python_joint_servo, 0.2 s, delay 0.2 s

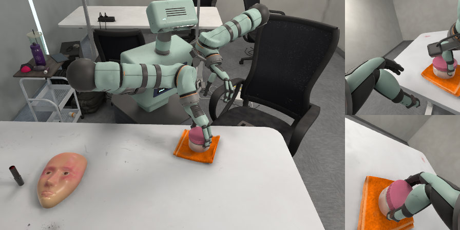R joints 139 79 -106 126 109 -89 116, 488 -199 45, 0 0 -100, 97 -25 0, 64, tips 11 2 105, 19 78 106, 4 78 105. L joints 137 52 -83 127 -130 84 -72, 424 -53 106, 15 -48 -86, -99 -14 -9, 70, tips 13 2 104, 18 -81 105, 4 -81 105. Torso joints 171. Camera 881 -682 603, -59 54 -61, 68 73 0
right.servo_j([2.426, 1.380, -1.847, 2.207, 1.894, -1.558, 2.023])
right.gripper.move(0.064)
right.move_thumb(0.011, 0.002, 0.105)
right.move_index(0.019, 0.078, 0.106)
right.move_middle(0.004, 0.078, 0.105)
left.servo_j([2.399, 0.901, -1.450, 2.208, -2.272, 1.472, -1.265])
left.gripper.move(0.070)
left.move_thumb(0.013, 0.002, 0.104)
left.move_index(0.018, -0.081, 0.105)
left.move_middle(0.004, -0.081, 0.105)
torso.move(0.171)

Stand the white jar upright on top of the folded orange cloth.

right.servo_j([2.419, 1.380, -1.849, 2.215, 1.882, -1.554, 2.031])
right.gripper.move(0.049)
right.move_thumb(0.013, 0.014, 0.105)
right.move_index(0.018, 0.070, 0.107)
right.move_middle(0.004, 0.072, 0.105)
left.move_thumb(0.012, 0.002, 0.104)
left.move_index(0.018, -0.080, 0.105)
left.move_middle(0.003, -0.081, 0.105)
